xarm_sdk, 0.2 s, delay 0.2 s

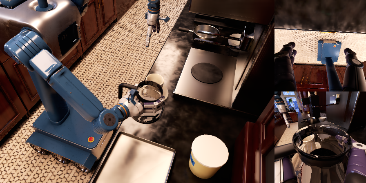R 687 -209 159, 36 91 -18, 93 -38 -4, 95, tips 0 -58 145, 12 49 147, -12 59 146. L 547 224 126, 0 0 -100, 0 -100 0, 126, tips 0 75 145, 12 -74 147, -12 -74 147. Camera 850 -777 785, -25 65 -72, 93 37 1
right.set_servo_cartesian([687.4, -209.2, 159.3, -166.3, -79.1, 54.3])
right.set_gripper_position(639)
right.move_thumb(0.0, -57.8, 145.4)
right.move_index(11.5, 49.3, 146.8)
right.move_middle(-11.5, 58.8, 146.2)
left.set_servo_cartesian([547.1, 224.4, 126.0, -180.0, 0.3, 0.0])
left.set_gripper_position(850)
left.move_thumb(0.0, 75.2, 145.4)
left.move_index(11.5, -74.1, 146.5)
left.move_middle(-11.5, -74.1, 146.5)

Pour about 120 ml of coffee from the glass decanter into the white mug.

right.set_servo_cartesian([639.9, -193.6, 192.4, -128.7, -70.7, 12.0])
right.set_gripper_position(540)
right.move_thumb(0.0, -28.3, 145.5)
right.move_index(11.5, 20.6, 143.7)
right.move_middle(-11.5, 26.4, 145.7)
left.set_servo_cartesian([546.2, 224.7, 126.5, -180.0, 0.1, 0.0])
